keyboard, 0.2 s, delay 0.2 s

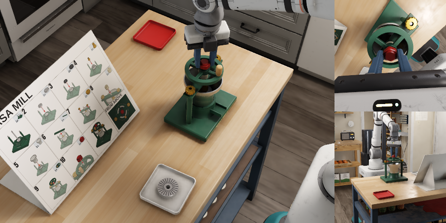R 100 900 929, 0 100 0, 98 0 20, 30. Base. Camera 1116, 0 77 64, 100 0 0

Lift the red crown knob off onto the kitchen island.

> q7 x12
